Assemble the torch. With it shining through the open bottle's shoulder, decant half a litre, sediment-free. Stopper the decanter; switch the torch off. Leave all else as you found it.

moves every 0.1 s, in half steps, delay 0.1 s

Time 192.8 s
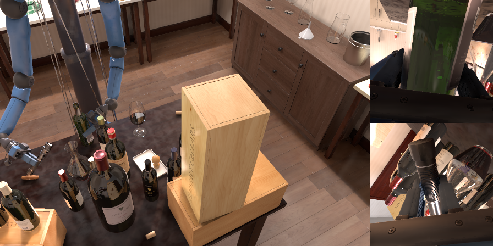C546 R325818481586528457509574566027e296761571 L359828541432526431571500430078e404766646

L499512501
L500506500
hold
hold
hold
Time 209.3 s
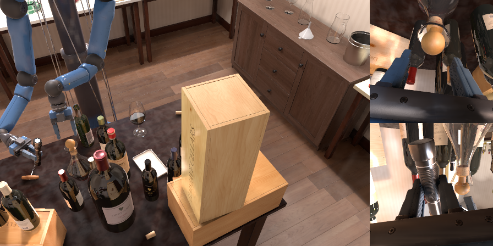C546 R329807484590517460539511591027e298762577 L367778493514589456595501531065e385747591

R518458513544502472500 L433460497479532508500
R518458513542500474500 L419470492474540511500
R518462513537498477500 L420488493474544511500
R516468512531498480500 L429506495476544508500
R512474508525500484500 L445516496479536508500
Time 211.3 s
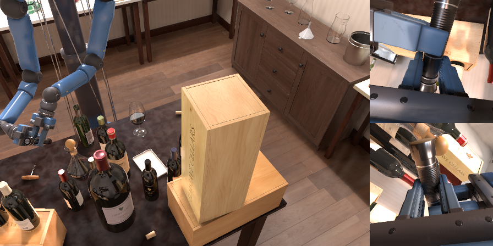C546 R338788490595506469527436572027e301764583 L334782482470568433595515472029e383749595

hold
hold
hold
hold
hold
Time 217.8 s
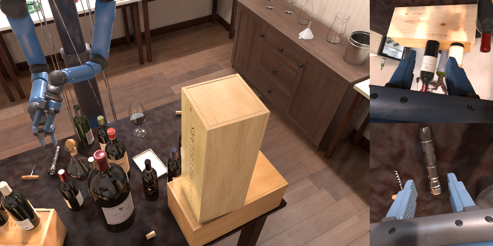C546 R326826517501599488600500510052e305766602 L343763489469565430593504463050e388753600

hold
hold
hold
hold
hold
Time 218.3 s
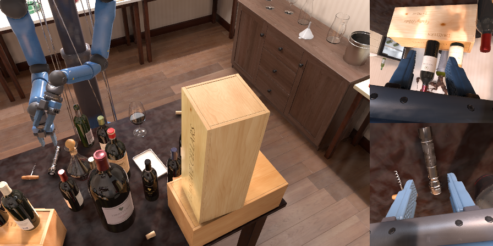C546 R326826517501599488600500510052e305766602 L343763489469565430593504463050e388753600

hold
hold
hold
hold
hold
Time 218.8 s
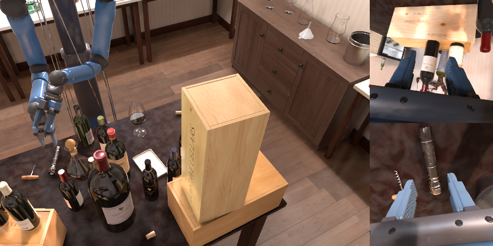C546 R326826517501599488600500510052e305766602 L343763489469565430593504463050e388753600

hold
hold
hold
hold
hold
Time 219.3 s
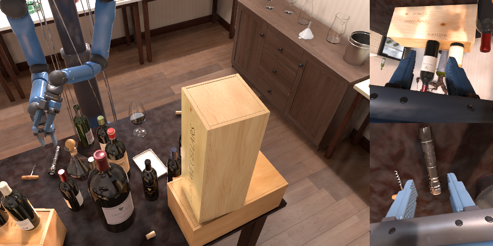C546 R326826517501599488600500510052e305766602 L343763489469565430593504463050e388753600

done
